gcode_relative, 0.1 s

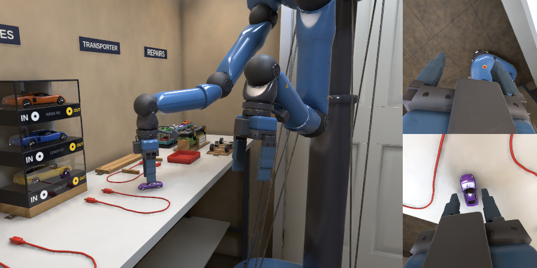R 549 102 42, -1 0 -100, 20 -98 0, 46. L 312 413 144, 14 11 -98, 29 -96 -7, 94. Base. Camera 508 1064 356, -13 -97 -19, -99 13 -1

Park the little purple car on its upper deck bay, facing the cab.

T1 G91 G1 X0.1 Y-0.1 Z-5.7
